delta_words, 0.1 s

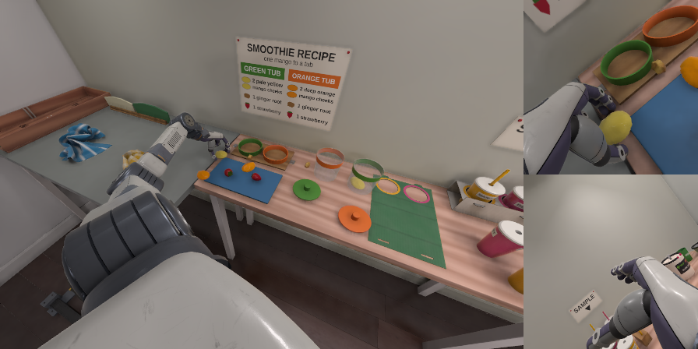R 564 243 -97, 6 2 100, 93 -36 -5, 96, tips 15 -12 123, 21 106 124, 4 106 125, -13 107 122, -28 104 102. L -185 581 712, 16 98 -9, -62 3 -78, 56, tips 15 -11 124, 24 -82 126, 6 -83 125, -10 -40 66, -21 -39 59. Base. Head 48 45. Camera 598, 0 71 71, 100 0 0

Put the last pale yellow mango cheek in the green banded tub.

L left 3 away 1 close 11t500494500i500505500m500505500r500500500l501500499 B500500500
